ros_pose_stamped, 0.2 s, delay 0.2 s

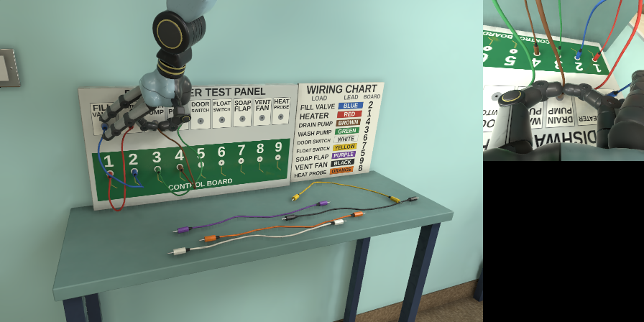R 880 240 230, 51 -3 -86, 21 97 9, 0, tips 0 -13 157, 30 121 160, 0 9 158, -30 121 160. Camera 117 626 450, 70 -62 -34, -65 -76 3
pose: {position: {x: 0.8805, y: 0.2401, z: 0.2305}, orientation: {x: 0.113, y: 0.957, z: 0.014, w: 0.266}}
gripper: {position: 0.0000}
thumb: {thumb_x: 0.0000, thumb_y: -0.0134, thumb_z: 0.1569}
index: {index_x: 0.0303, index_y: 0.1214, index_z: 0.1596}
middle: {middle_x: 0.0000, middle_y: 0.0094, middle_z: 0.1580}
ring: {ring_x: -0.0303, ring_y: 0.1206, ring_z: 0.1599}

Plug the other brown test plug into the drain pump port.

pose: {position: {x: 0.8814, y: 0.2408, z: 0.2293}, orientation: {x: 0.114, y: 0.958, z: 0.016, w: 0.263}}
thumb: {thumb_x: 0.0000, thumb_y: -0.0004, thumb_z: 0.1495}
index: {index_x: 0.0303, index_y: 0.1157, index_z: 0.1639}
middle: {middle_x: 0.0000, middle_y: -0.0097, middle_z: 0.1463}
ring: {ring_x: -0.0303, ring_y: 0.1155, ring_z: 0.1643}
